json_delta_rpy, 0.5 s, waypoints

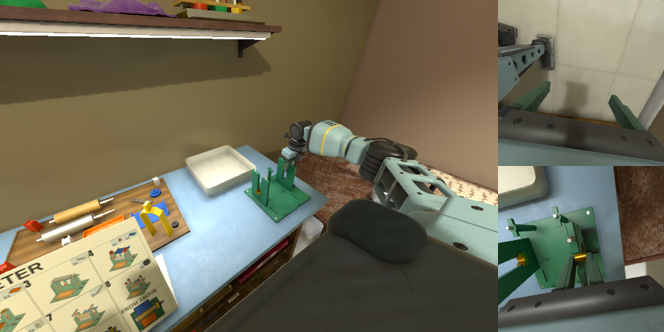R 534 -570 958, 15 1 -99, 5 -100 0, 20. L 14 323 417, -1 0 -100, 2 100 0, 110. Base. Camera 110 -50 1440, 67 -46 -59, -57 -82 0

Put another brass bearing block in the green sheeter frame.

{"right": {"position": {"x": -4.6, "y": 1.9, "z": -3.5}, "rotation": {"roll": 1.2, "pitch": -21.7, "yaw": -0.5}, "grip": 0.16}, "left": {"position": {"x": -0.3, "y": 0.3, "z": -0.1}}, "base": {"forward": 0.0, "left": 0.1, "turn_left": 0.0}}
